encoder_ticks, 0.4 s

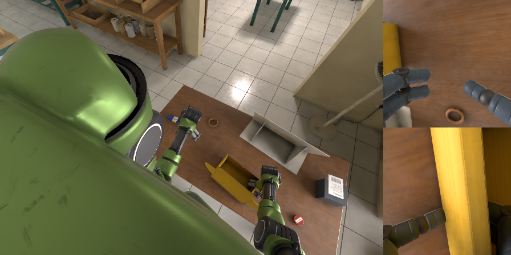R joints -17 15 45 -22 -80 -71, 425 -114 781, -23 25 -94, 2 97 25, 3, tips 0 -8 125, 12 11 130, -12 12 128. L joints 20 -11 107 -23 -88 -109, 374 339 952, 1 -26 -96, -3 96 -26, 40, tips 0 29 130, 12 -28 130, -12 -28 131. Torso joints 822. Base. Camera 80 46 1810, 35 34 -88, 70 -72 0
1857,2223,2556,1803,1143,1241,3,0,-8,125,12,11,130,-12,12,128,2279,1925,3263,1783,1051,802,40,0,29,130,12,-28,130,-12,-28,131,822,0,0,2048

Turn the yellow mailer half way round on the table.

1861,2187,2622,1826,1095,1266,0,0,5,115,12,-3,119,-12,5,129,2279,1925,3263,1782,1052,803,40,0,28,129,12,-29,130,-12,-28,131,822,0,0,2048
